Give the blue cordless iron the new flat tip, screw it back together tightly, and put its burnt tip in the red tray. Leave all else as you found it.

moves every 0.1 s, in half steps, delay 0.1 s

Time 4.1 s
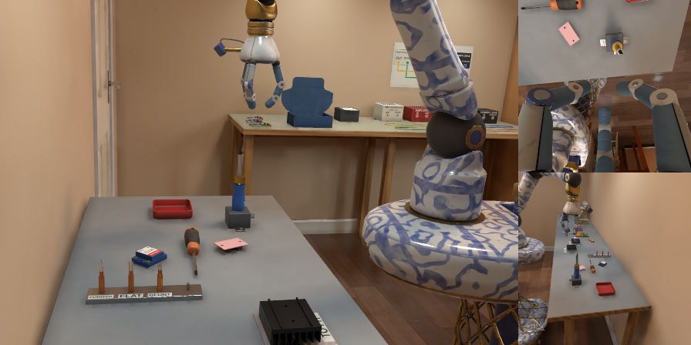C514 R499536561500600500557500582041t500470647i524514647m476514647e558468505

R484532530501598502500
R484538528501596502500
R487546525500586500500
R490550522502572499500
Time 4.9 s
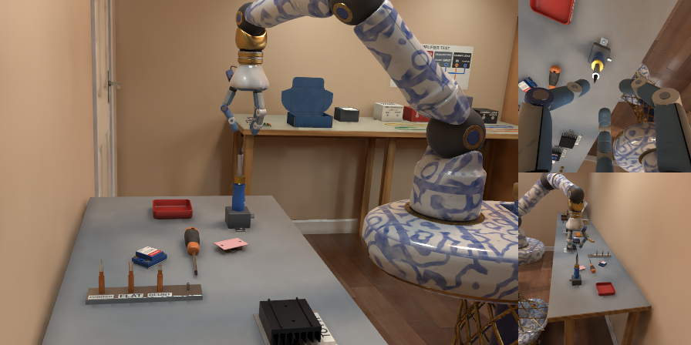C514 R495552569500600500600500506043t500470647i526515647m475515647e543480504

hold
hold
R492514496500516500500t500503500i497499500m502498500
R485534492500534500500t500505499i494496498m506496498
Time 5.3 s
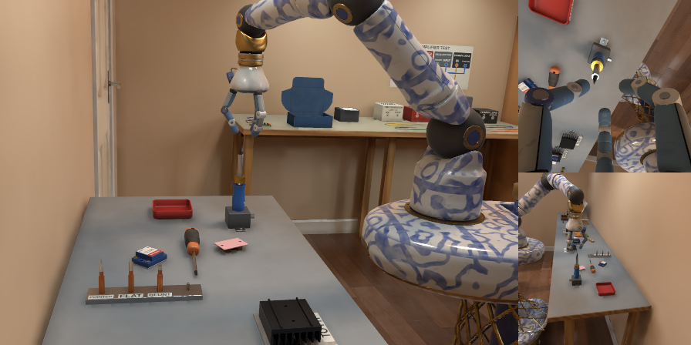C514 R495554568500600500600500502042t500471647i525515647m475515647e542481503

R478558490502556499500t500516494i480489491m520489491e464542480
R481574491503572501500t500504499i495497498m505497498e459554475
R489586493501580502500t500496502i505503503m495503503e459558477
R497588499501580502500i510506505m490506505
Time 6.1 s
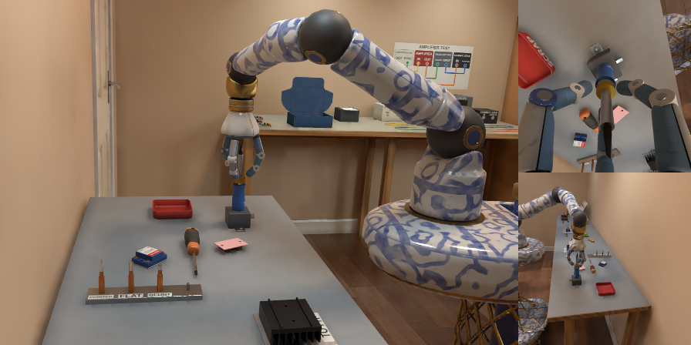C514 R491581566500600500565499424036t500474647i522513647m478513647e529499498

hold
R500504500500504500500
hold
hold
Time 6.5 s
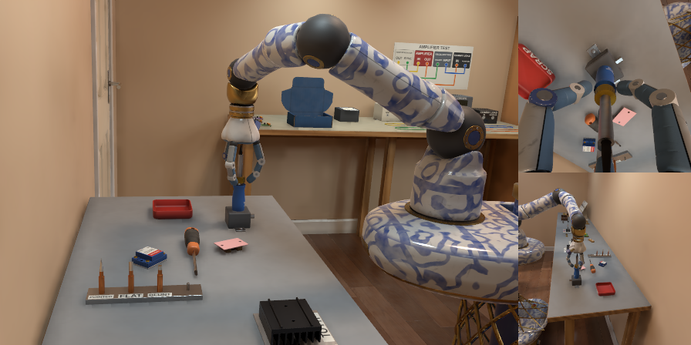C514 R491583566500600500560500420036t500474647i523513647m477513647e529500497

Rt500503500i497498500m503498500
Rt500505500i495497500m505497500
Rt500505500
Rt500505500i495497500m505497500
Rt500505500i498498500m505497500
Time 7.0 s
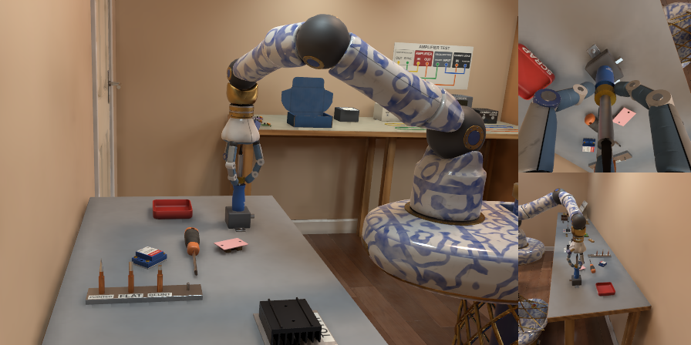C514 R491583566500600500560500420027t500479647i519511647m482511647e529500497

Rt500503500i500500499m505497500
Rt500503499i495497498m503498498
Rt500508497i488493495m509495495
Rt500511495i485491493m512493493
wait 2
R500498500500452500500
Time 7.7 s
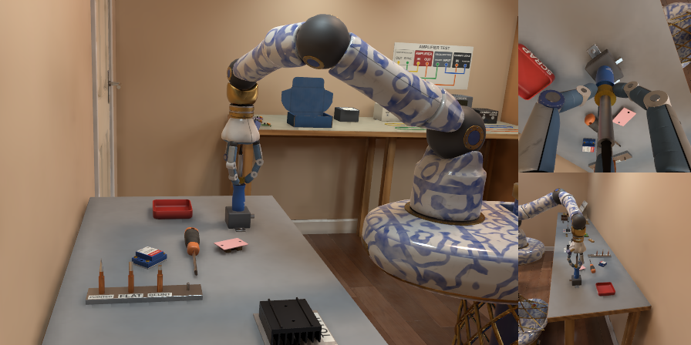C514 R491583566500600500560500420021t500481647i517510647m485509646e529500497

R502498499500402500500
R502498499500378500500t500510495i486490492m513494493e516468516
R502498499500376500500t500511494i485489491m515493492
R503498501500376500500t500513494i484488491m517492491
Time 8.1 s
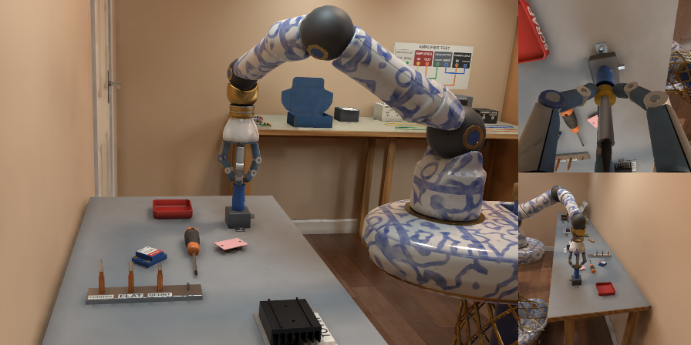C514 R491583566500600500597500474021t500481646i516511647m485508646e532494501

R503498501498376501500i483487490
R503498501497378499500e517472526
R501498502499378498500
R501498502500376500500
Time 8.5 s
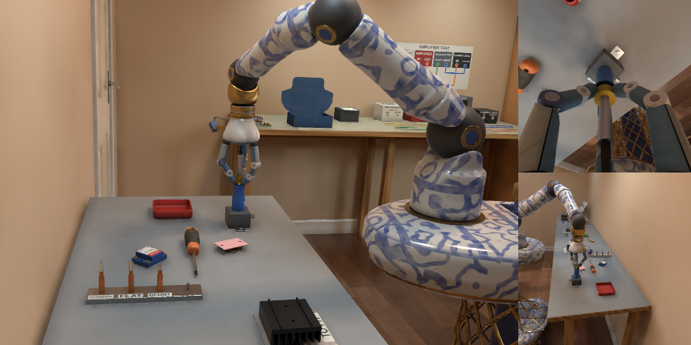C514 R492583566500600500581500558021t500481647i517510647m485508646e535488506

R501500502498376501500
R501500502498378501500e518478530
R499498503498378501500
R499498503500376500500
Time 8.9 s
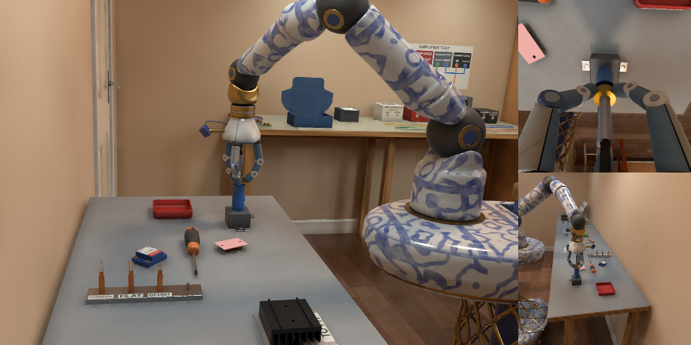C514 R492583567500600500506500600021t500481647i517510647m485508646e540482513

R499500503500376500500
R499500503499378498500
R498500501497378499500
R498500501498376501500e513490527
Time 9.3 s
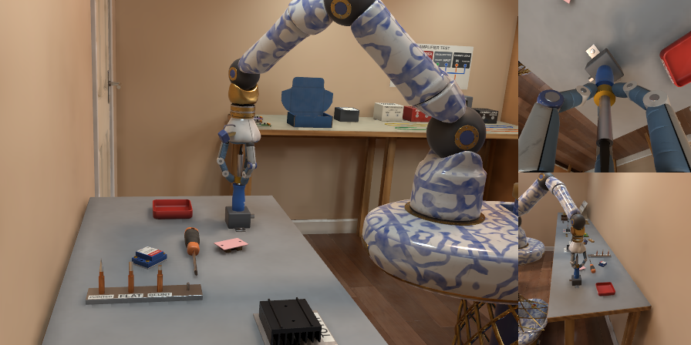C514 R491583567500600500427500568021t500481647i517509647m485508646e543479520

R498500501498376501500
R497500499500378500500
R496500499500378500500
R497500499500376500500
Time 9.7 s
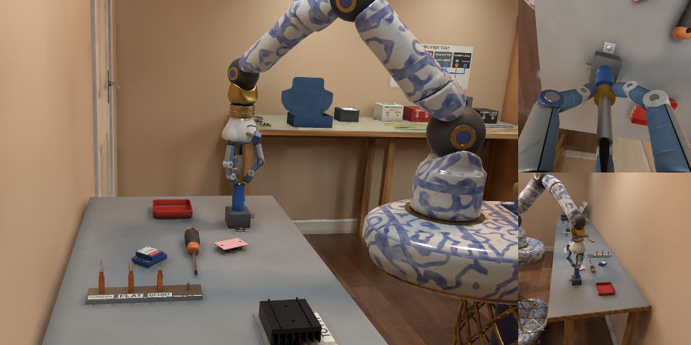C514 R491583567500600500401500487021t500481647i517509647m485508646e546477526

R497500499500376500500t500515493i483490491m516493491
R497500499499376498500
R497500499497378499500
R497500499498378501500
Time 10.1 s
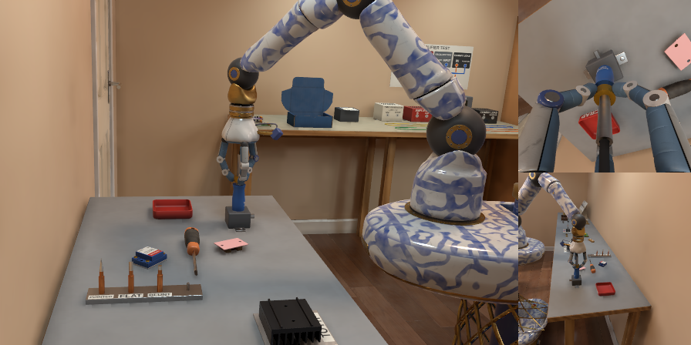C514 R491582567501600500448501414021t500481647i517509647m486508646e549476532

R499500498498378501500e513496521
R499500496500376500500
R499500496500376500500
R501500497498378501500
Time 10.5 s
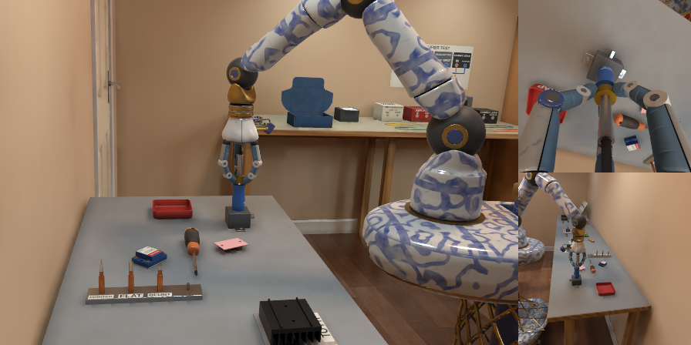C514 R491582567501600500533500406021t500481646i518510647m486508646e552475537

R501500497498386501500
R499500498498426501500e515500529
R499500498500470500500
hold
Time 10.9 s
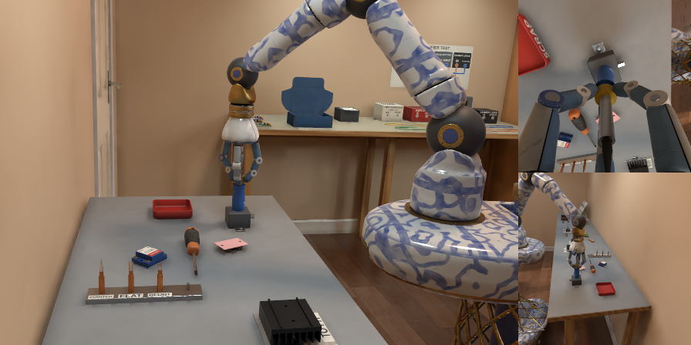C514 R491582566500600500584500445021t500482646i518510647m486509646e554475542

Ri482488490m515491492
Rt500510495i486490493m511493494
Rt500504498i495497498m504498498
Rt500499500i500501500m500501500
Rt500499500i501501500m499501500
R500500500t500498500i501501500m498501500
Rt500498500i501501500m498501500
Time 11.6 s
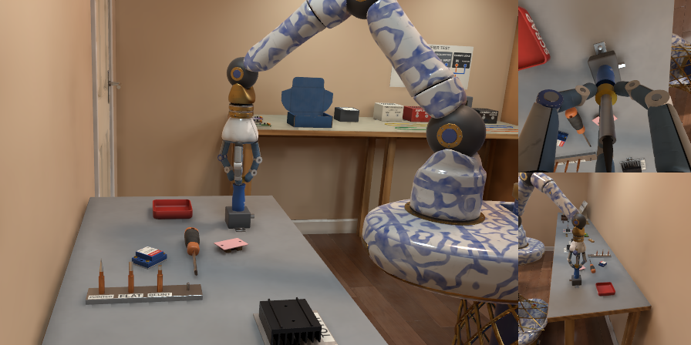C514 R491582566500600500584500446026t500479647i520512648m484510646e554475542

Rt500496500i503501500m497502500
Rt500497500i503501499
Ri501501499m497501500
Ri500500499m497501500
R500500500500508500500i499500500
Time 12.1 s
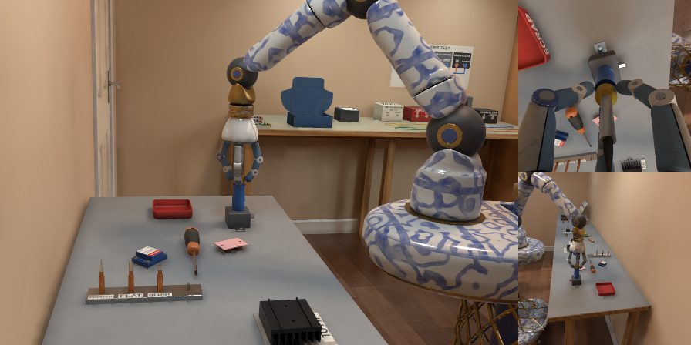C514 R491582566500600500584500446032t500476647i522513647m481512646e554475542

R500500500500550500500
R500500500500594500500
R500498500500618500500m499500500
R500498500500622500500
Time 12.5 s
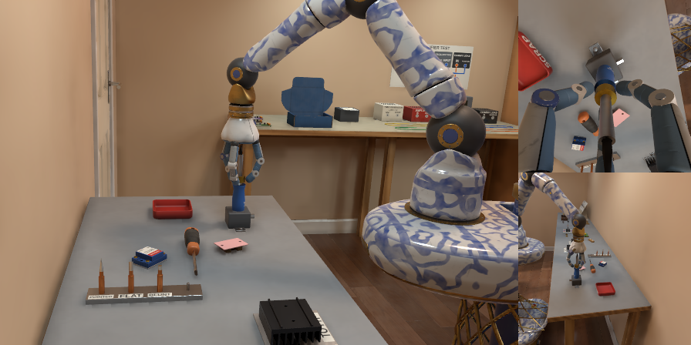C514 R491582566500600500553500415033t500476647i522513647m480513646e553475539

R500500500502622499500
R500500500502622499500
R500500500502624499500
R503500501500624500500
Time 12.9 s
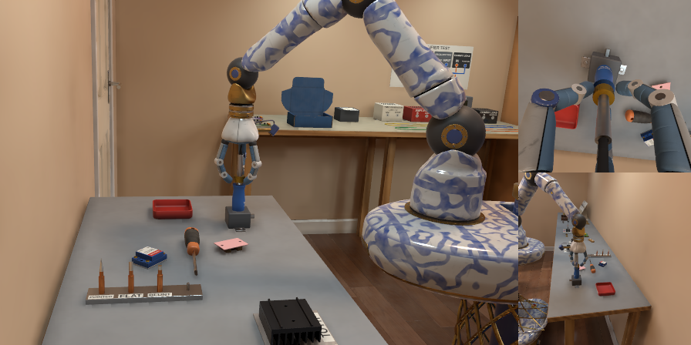C514 R491582566500600500468500405033t500476647i522513647m479512646e550475534

R501500502500622500500e484504467
R500500500502622499500
R500500500502622499500
R500500500502624499500
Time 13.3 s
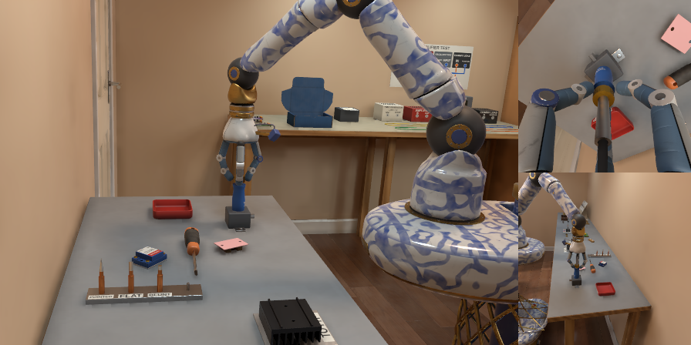C514 R491582566500600500406500465033t500476647i522513647m479512646e547476527

R501500502500624500500
R500500500500622500500
R500500500503622501500
R500500500502622499500
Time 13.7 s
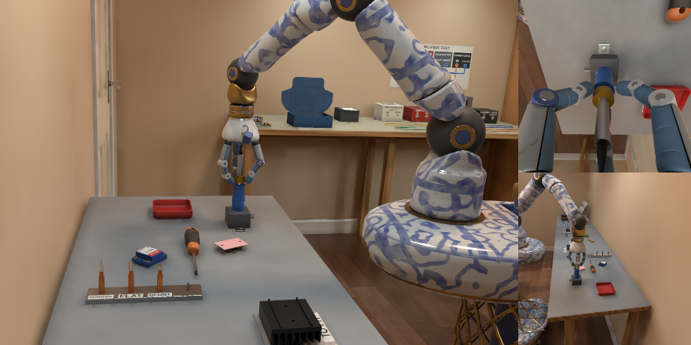C514 R491582566500600499414500551033t500476647i522513647m479512646e544478521

R500500500502622499500
R501498502500622500500e483516466
R502500499503624501500
R500500500503624501500
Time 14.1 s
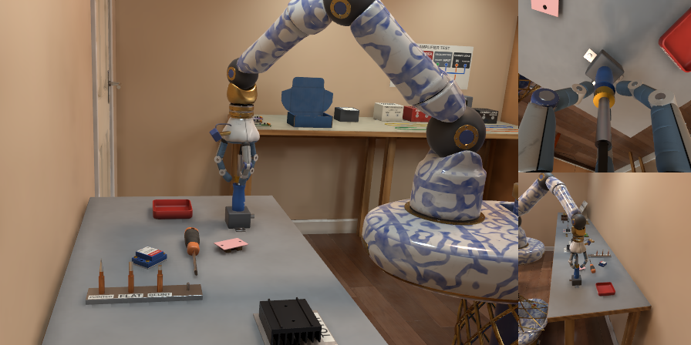C514 R491582567500600500484500599033t500476647i522513647m479512646e540481515

R500500500502622499500
R501500502500622500500
R501500502500622500500
R502500499503624501500
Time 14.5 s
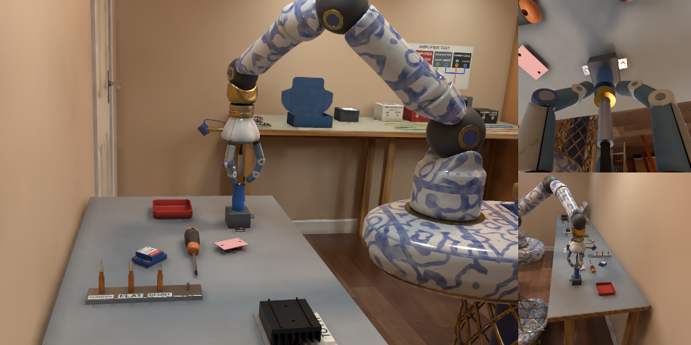C514 R491583567500600500566500575033t500476647i522513647m479512646e537486509

R500500500503624501500e480530464
R500500500500622500500
R501500502500622500500
R501500502502622499500
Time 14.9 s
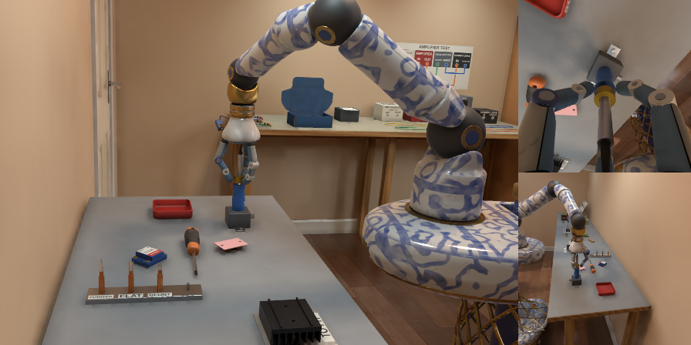C514 R491583567500600500600500496033t500476647i522513647m479512646e533492503

R500500500502624499500
R499500498500614500500e482534476
R500500500500574500500
hold
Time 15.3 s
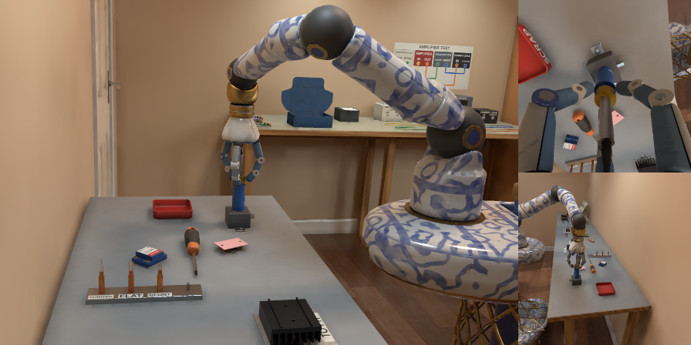C514 R491582567500600500565500424033t500476647i522513647m479512646e529498498

R501500502500506500500
R501500502500500500500
R500500500t500503500i497498500m502499500
Rt500505500i495497500m504498500
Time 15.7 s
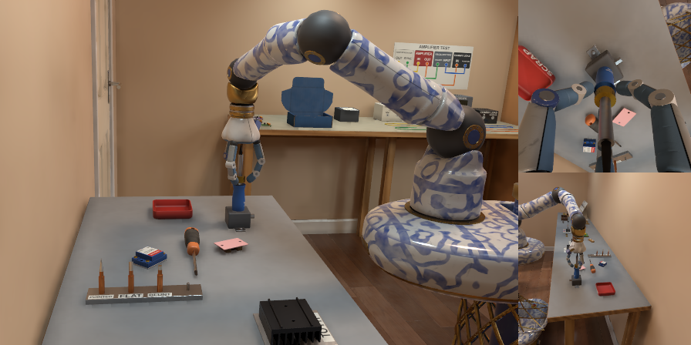C514 R491583567500600500560500420033t500476647i521513647m479512646e529498499

Rt500505500
Rt500505500i495497499m504498500
Rt500501500i499499499m504497500
Rt500503499i496497498m503498499
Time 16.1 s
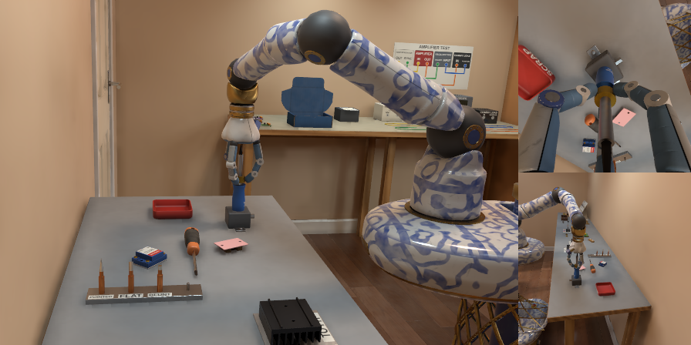C514 R491583567500600500560500420024t500481647i518510647m483510647e529498499

Rt500507497i490494496m508495496
Rt500508496i489494495m509495495
R500500500500492500500
R500498500500452500500
R502498499500406500500
R502498499498382501500t500507497i490493495
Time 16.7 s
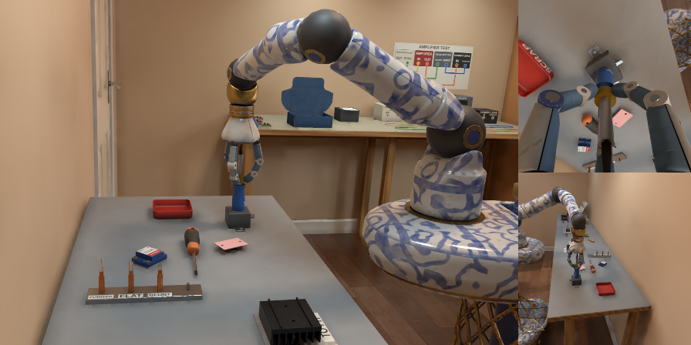C514 R491583567500600500577500436022t500482646i516510647m483509646e531495500

R500498500498378501500t500508496i489492494m511495494
R500498500500376500500t500510496i488491494m513495494e517472522
R500498500500376500500i488491493
R502498499500376500500m514495494
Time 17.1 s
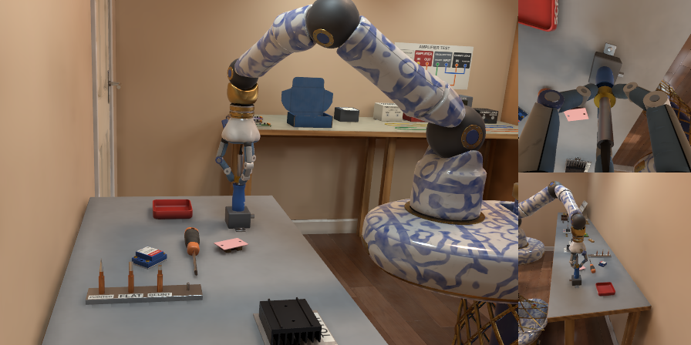C514 R491583567500600500598500518021t500482646i515510646m483509646e535489505

R502498499497376499500
R502498499497378499500t500510495
R501498502500378500500e517478528
R501498502500378500500
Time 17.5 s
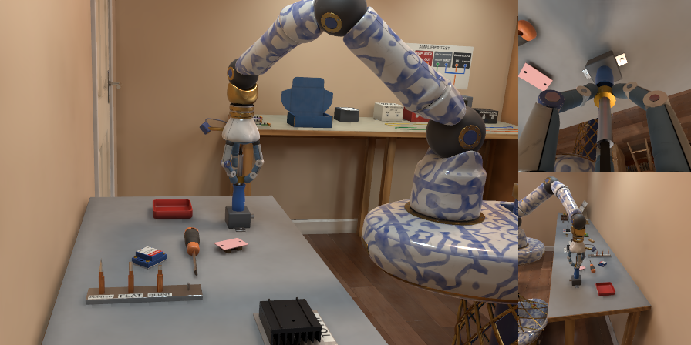C514 R491583567500600500548500588021t500482646i516510646m483509646e539483512

R500498500498376501500
R501498502497376499500
R501498502498376501500i489491494
R500498500500378500500
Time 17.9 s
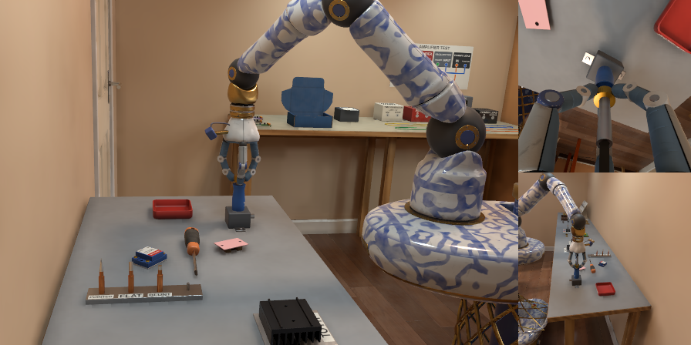C514 R491582567500600500462500593021t500482646i516509646m483509646e543479519

R500498500500378500500e514488525
R500498500499378498500
R500498500497376499500
R501498502498376501500
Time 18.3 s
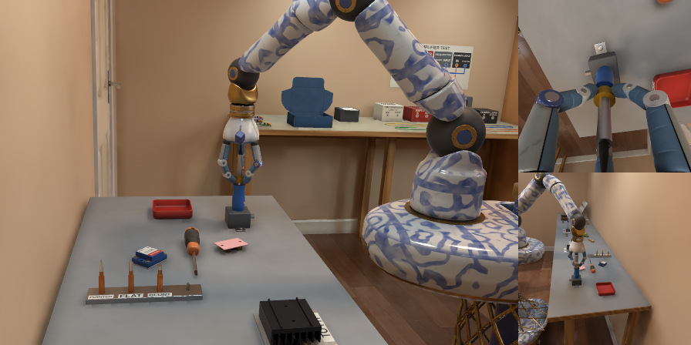C514 R491582567500600500405500530021t500481646i516509646m483509646e546477524

R500498500498378501500
R500498500500378500500
R500498500500376500500
R500498500500376500500e512498524
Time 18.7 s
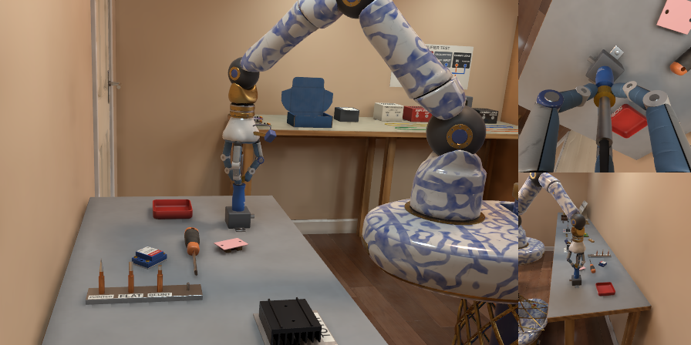C514 R492582567500600500416500445021t500482646i516509646m484509646e549475531

R500498500499378498500
R500498500499378498500
R500498500498378501500
R500498500498376501500
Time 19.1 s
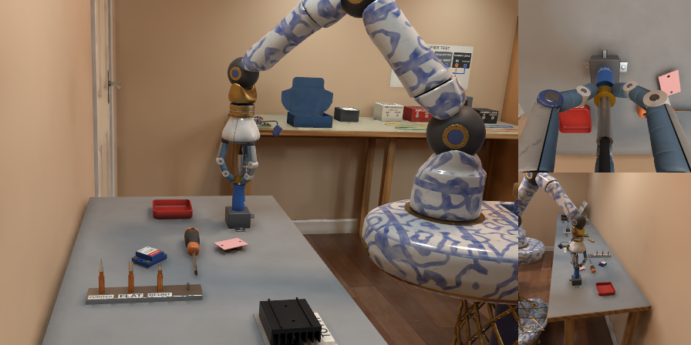C514 R492582567500600500489500401021t500482646i516509646m484509646e552475536

R500498500498376501500
R500498500500378500500
R500498500500386500500
R500498500500426500500
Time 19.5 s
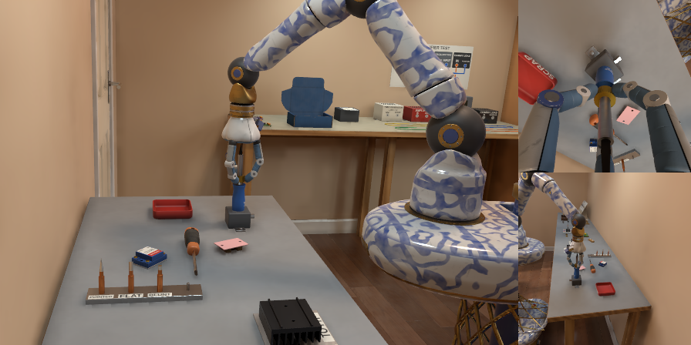C514 R492582567500600500570500428021t500482646i516509646m484509646e555475542

R500498500498470501500
hold
hold
Rt500508497i491493495m510496495
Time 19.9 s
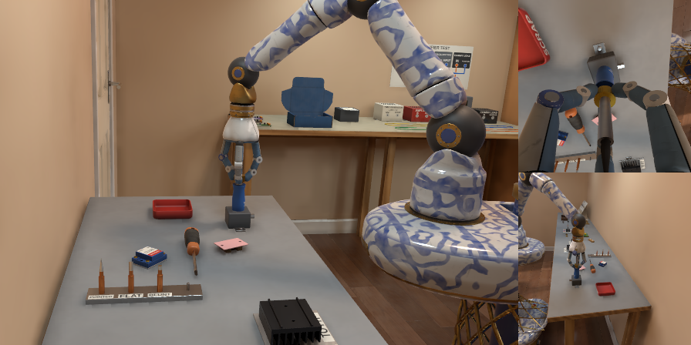C514 R492582567500600500584500446021t500482646i516509646m484509646e555475543

Rt500503499i497498499m503499499
Rt500499500i501500500m499500500
Rt500499500i501500500m499501500
Rt500498500i501501500m499501500
Rt500498500i502501500m498501500
Rt500497500m498501500
Ri502501500
Rm499501500
Rt500499500m499501500
R500500500500508500500
